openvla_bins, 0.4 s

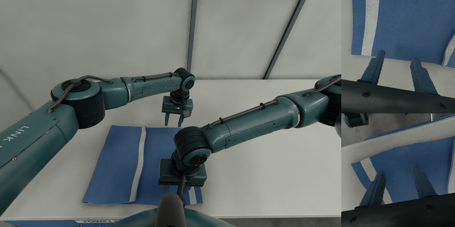R 15 218 433, -13 74 66, -99 -10 -9, 44. L 11 40 625, -15 72 68, -99 -12 -9, 44. Base. Head 0 42. Camera 1334, 0 -74 -67

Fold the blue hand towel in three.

172 140 139 128 136 120 103 173 140 138 129 135 120 103 128 128 128 128 128
